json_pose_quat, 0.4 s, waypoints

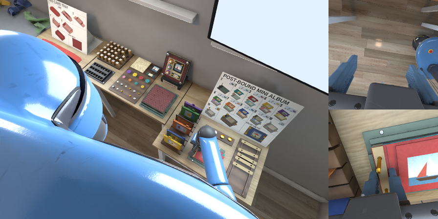R 387 4 36, -1 0 -100, 1 -100 0, 23. L 258 698 200, 0 0 -100, 0 -100 0, 94. Base. Camera 85 35 938, 40 25 -88, 54 -84 0
{"right": {"position": [0.387, 0.004, 0.036], "rotation": [0.001, 1.000, 0.006, -0.007], "gripper": 0.023}, "left": {"position": [0.258, 0.698, 0.200], "rotation": [0.000, 1.000, 0.000, 0.000], "gripper": 0.094}, "base": [0.000, 0.000, 0.000]}

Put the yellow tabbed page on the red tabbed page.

{"right": {"position": [0.369, 0.025, 0.157], "rotation": [-0.031, 0.972, 0.233, 0.025]}}
